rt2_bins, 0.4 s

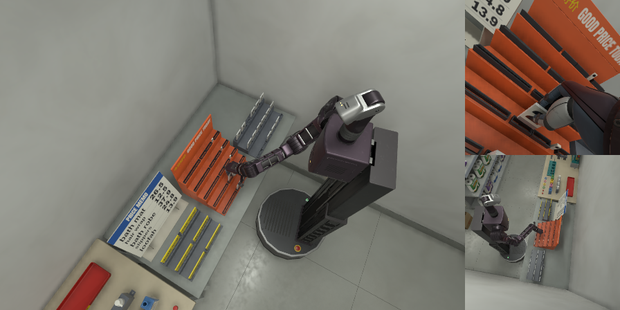R 467 38 140, 10 -1 -99, 96 -25 10, 1, tips 13 31 105, 21 44 106, 6 45 105, -8 35 47, -18 35 42. Base. Camera 278 558 1483, 14 -42 -90, -95 -30 -1

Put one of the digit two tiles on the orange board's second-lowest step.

0 129 128 120 128 130 126 255 128 128 128 128 128 128 128 128 128 128 128 128 128 128 128 128 128 128
